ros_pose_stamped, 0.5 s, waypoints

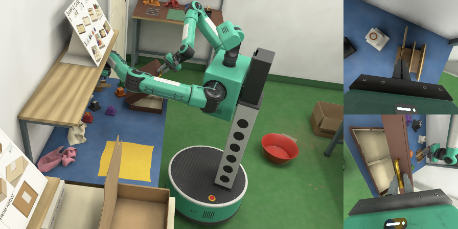R 442 31 978, 63 20 -75, 71 23 66, 16. L 803 155 837, 30 17 -94, 50 -87 0, 3. Base. Camera -142 1690 2007, 22 -76 -61, -92 -36 13
right_pose: {position: {x: 0.4417, y: 0.0306, z: 0.9775}, orientation: {x: 0.549, y: 0.757, z: 0.286, w: 0.209}}
right_gripper: {position: 0.0159}
left_pose: {position: {x: 0.8030, y: 0.1546, z: 0.8365}, orientation: {x: -0.951, y: -0.255, z: -0.168, w: 0.043}}
left_gripper: {position: 0.0028}
base: {forward: 0.0000, left: 0.0000, turn_left: 0.000}

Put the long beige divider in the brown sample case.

right_pose: {position: {x: 0.4416, y: 0.0306, z: 0.9778}, orientation: {x: 0.549, y: 0.758, z: 0.285, w: 0.207}}
right_gripper: {position: 0.0158}
left_pose: {position: {x: 0.7863, y: 0.1519, z: 0.8531}, orientation: {x: -0.951, y: -0.249, z: -0.182, w: 0.014}}
left_gripper: {position: 0.0000}
